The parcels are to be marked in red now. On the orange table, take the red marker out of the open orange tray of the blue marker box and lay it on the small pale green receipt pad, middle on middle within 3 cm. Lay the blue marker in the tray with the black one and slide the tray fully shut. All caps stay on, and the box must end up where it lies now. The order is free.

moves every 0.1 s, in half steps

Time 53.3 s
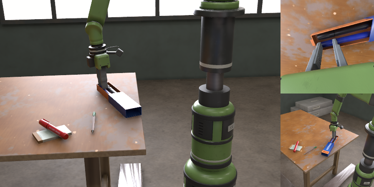C520 R462612566508600503541500409031

R516506466
R522506453
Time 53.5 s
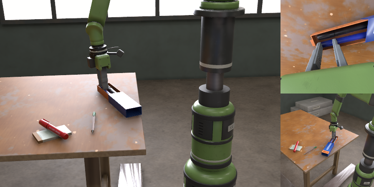C520 R463613564508600503541499409031

R526506448
R527506447
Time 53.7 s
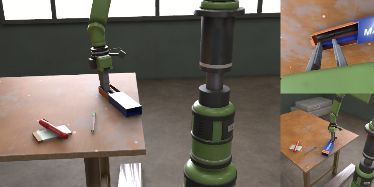C520 R465613559508600503541499409031

R526506448
R522504456
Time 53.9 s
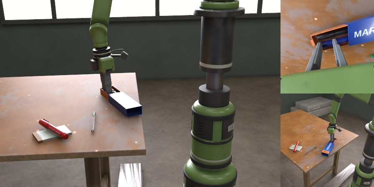C520 R468612554508600503541499409031

R516502469
R509502484
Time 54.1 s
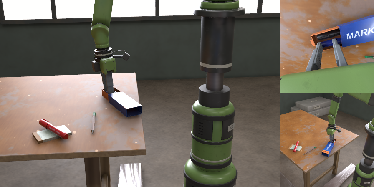C520 R469612551508600503541499409031

R504500493500500500510
R501500498500500500505
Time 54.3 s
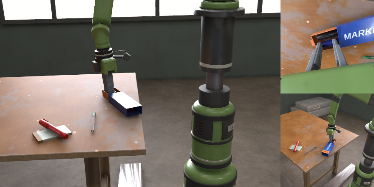C520 R470612550508600503541499409031

hold
hold
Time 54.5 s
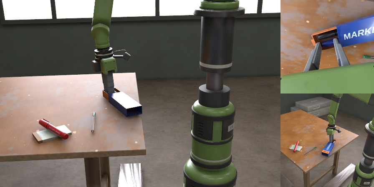C520 R470612550508600502541499409036

hold
hold
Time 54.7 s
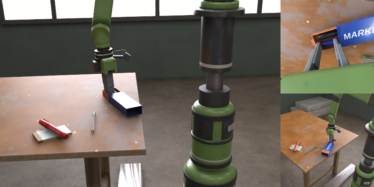C520 R470612550508600502541499409036

R502492501
R502482501
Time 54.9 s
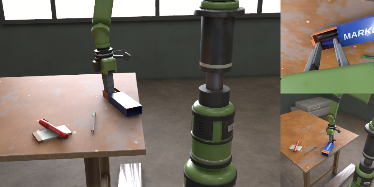C520 R470612550508600502541499409036

R503474500498500499500
R506472500497500497510
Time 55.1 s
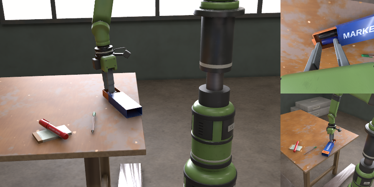C520 R470609550508600502541499409036

R510476498494500498500
R511482496494500498528
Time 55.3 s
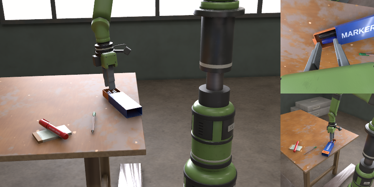C520 R471607550509600500541497409036

R512486495493500496500
R512488495493498496540
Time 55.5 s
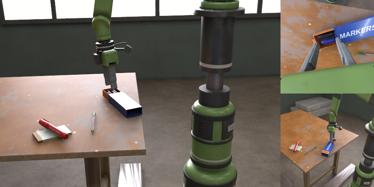C520 R472605549510599498541494409058

R511490496494500498535
R507492498497500497531
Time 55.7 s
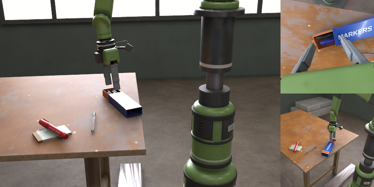C520 R473604549511599496541492409086

R504496498498500499500
hold
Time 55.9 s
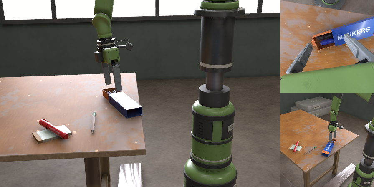C520 R474604549512599495541491409103

hold
hold
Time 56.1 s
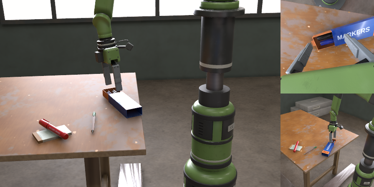C520 R474604549511599495541491409103

R502508501
R502518501
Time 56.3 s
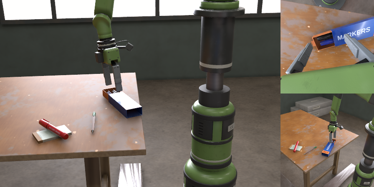C520 R474605549511599495541491409103

R500526500
R498526499
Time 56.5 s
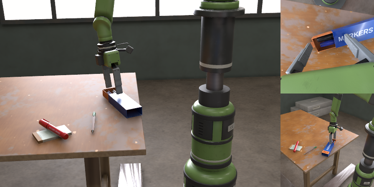C520 R474607549511599495541491409103

R500520497
R502512494500500500494
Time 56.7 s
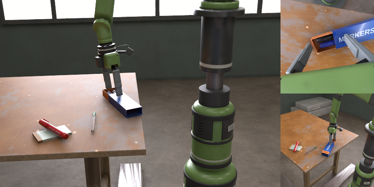C520 R474608548512599495541490410102

R506512490498500499500
R507512485498500499482
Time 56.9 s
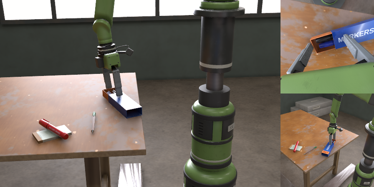C520 R474609547512599493541489410094

R510514485
R509512487500500500490
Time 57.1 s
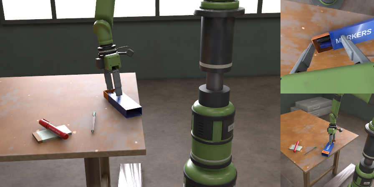C520 R475609546512599493541488410080

R512512484498502499490
R510512482497502497490
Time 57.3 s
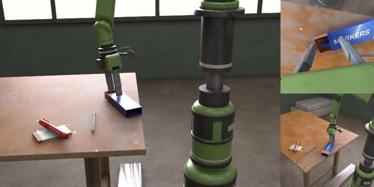C520 R476610544513599491541486410069

R511512481497500497490
R511512481494500498490
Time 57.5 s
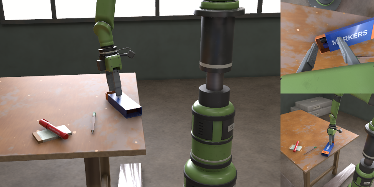C520 R476610543514598489541485410057

R513512482491500495490
R512512484490500494490
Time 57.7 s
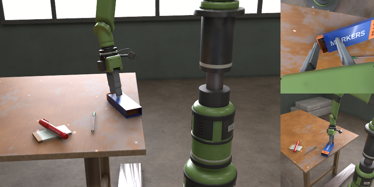C520 R477611541515598485540480411047

R510510488491500495490
R508510491495500496490
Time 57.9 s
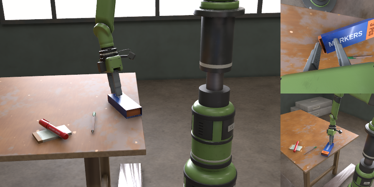C520 R477611540516597482540477411037

R505508497497500497490
R503506500500498500493
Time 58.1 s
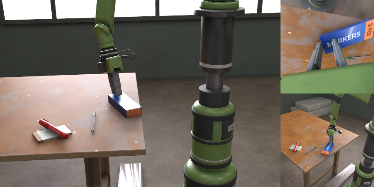C520 R478611539517597481540475412030

hold
R502506501503500500500
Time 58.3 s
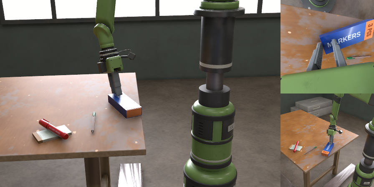C520 R478611539517597481541476412029

hold
hold
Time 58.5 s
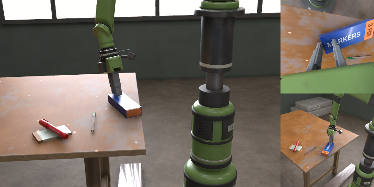C520 R478611539517597481540476412029

hold
R500498503503500500503
R499488507
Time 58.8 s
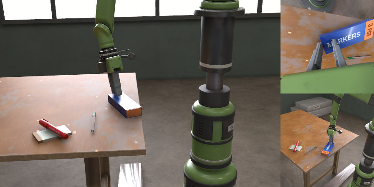C520 R478611540517597481540476412029

R496466507502500501500
R492444509500502503506
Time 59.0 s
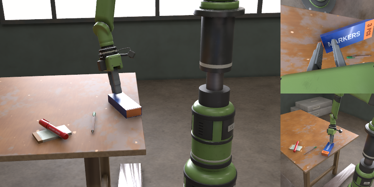C520 R478609540517597482540476412028

R489422509500502506500
R489414509501502508533
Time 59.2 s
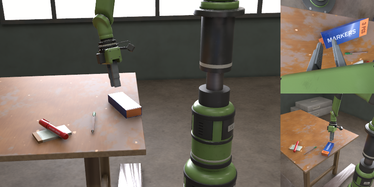C520 R477602541515597482540477411032

R490426505501500508500
R493446502500500506500
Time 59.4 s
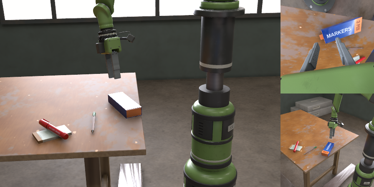C520 R476594542512598482540479411058

R496472502
hold
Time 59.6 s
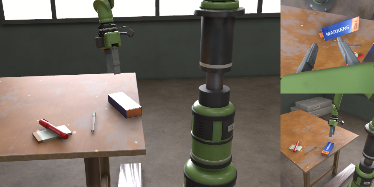C520 R475590542511598482541479411061

R500500500
hold
